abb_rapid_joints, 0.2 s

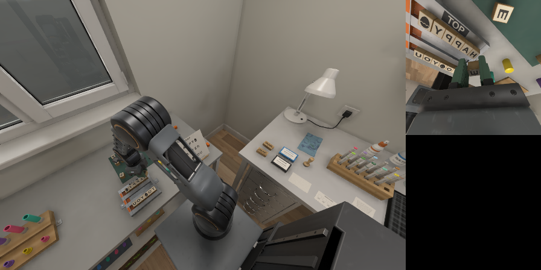R joints -16 34 112 3 40 -35, 450 116 77, -9 0 -100, 75 -66 -7, 23. Torso joints 477. Base. Camera -3 113 742, 48 -45 -75, -69 -73 0
MoveAbsJ [-15.8,33.5,112.0,2.7,39.5,-35.2], vmax, fine, tool0;
g_MoveTo 23.1;
Set_torso [476.7];
Set_base [0.0,0.0,0.0];

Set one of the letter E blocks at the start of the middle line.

MoveAbsJ [-17.6,32.2,116.1,3.9,37.9,-56.6], vmax, fine, tool0;
g_MoveTo 19.1;
Set_base [0.1,0.0,0.0];
